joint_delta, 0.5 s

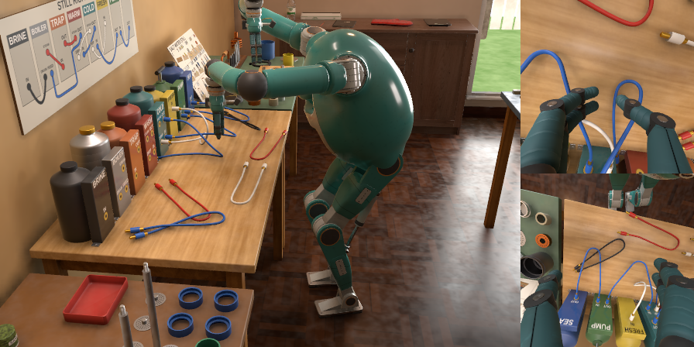R joints 113 72 -40 128 125 -112 2, 327 -177 300, 0 0 -100, 0 100 0, 126, tips 0 -75 146, 12 74 147, -12 74 147. L joints 109 49 -78 101 92 -87 -18, 489 71 83, 0 3 -100, 7 100 3, 24, tips 0 21 146, 12 -20 147, -12 -20 147. Torso joints 401. Base. Camera 525 1862 821, -9 -89 -45, -99 11 -2

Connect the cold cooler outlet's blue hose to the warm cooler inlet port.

R501500500500500500500500 L490490497488482509340499t500500500i500500500m500500500 B500500500
